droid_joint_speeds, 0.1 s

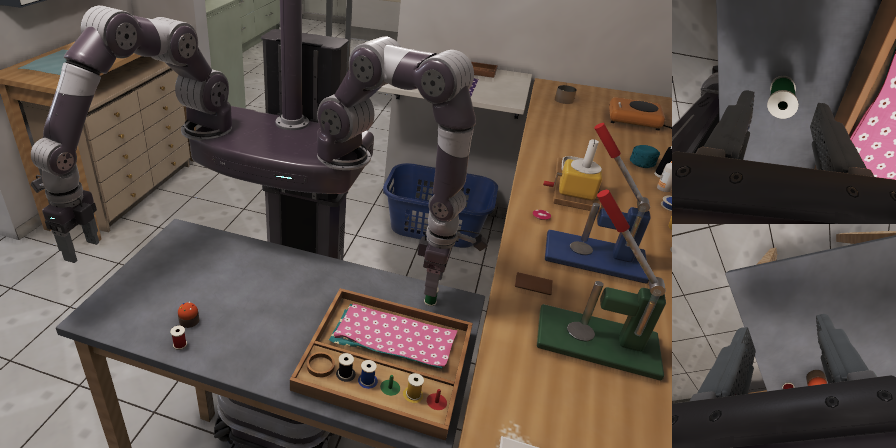R joints 12 30 27 86 1 36 -102, 470 -272 1024, -1 1 -100, -100 0 1, 60. L joints 71 29 45 103 3 3 -164, 157 460 914, 0 -1 -100, 100 0 0, 55. Torso joints 832. Base. Camera 1215 573 1783, -78 -27 -57, -35 94 3

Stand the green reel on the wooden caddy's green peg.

[0.00, 0.04, -0.04, 0.03, 0.00, -0.03, 0.01, 0.36, 0.02, 0.23, 0.44, -0.54, 0.22, -0.13, -0.24, 0.41, 0.009, 0.000, 0.000, 0.00]
